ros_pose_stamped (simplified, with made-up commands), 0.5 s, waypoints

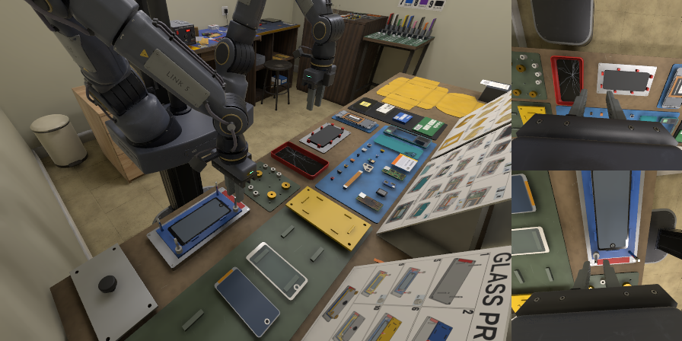R 413 -108 81, 0 0 -100, -100 -1 0, 24. L 349 301 172, 0 0 -100, 1 100 0, 35. Base. Camera 755 -377 533, -54 54 -65, 70 72 1
right_pose: {position: {x: 0.4132, y: -0.1083, z: 0.0815}, orientation: {x: -0.712, y: 0.703, z: -0.001, w: 0.002}}
right_gripper: {position: 0.0235}
left_pose: {position: {x: 0.3490, y: 0.3010, z: 0.1720}, orientation: {x: -0.005, y: -1.000, z: 0.001, w: 0.001}}
left_gripper: {position: 0.0351}
base: {forward: 0.0000, left: 0.0000, turn_left: 0.000}

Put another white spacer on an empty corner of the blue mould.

right_pose: {position: {x: 0.3728, y: -0.0459, z: 0.1240}, orientation: {x: -0.690, y: 0.723, z: -0.001, w: 0.002}}
